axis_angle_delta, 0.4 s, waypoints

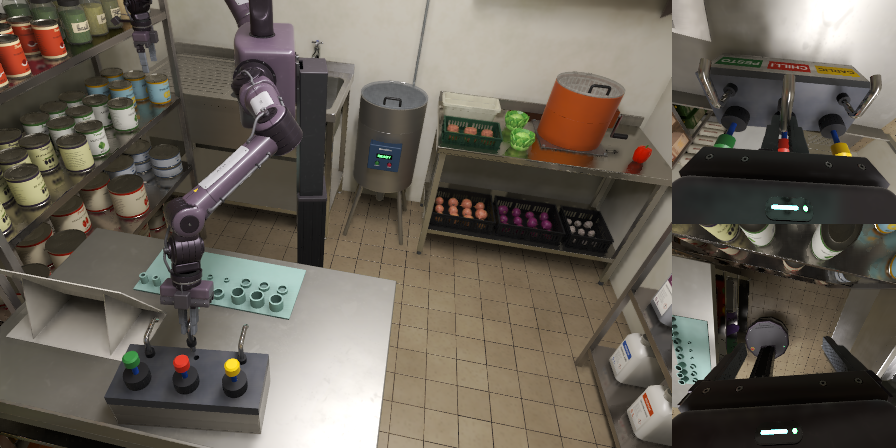R 484 -240 504, 0 0 -100, 0 -100 0, 110. L 216 765 232, 4 34 -94, -99 13 0, 12. Base. Camera -27 1449 1109, -10 -77 -63, -99 9 6

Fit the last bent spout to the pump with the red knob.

right position: 0.0 0.0 0.0; rotation: -0.30 0.95 0.02 0.1
left position: -0.6 1.0 -0.4; rotation: -0.07 0.51 0.86 0.2; gripper: 0.8
base: 0.0 0.0 0.0
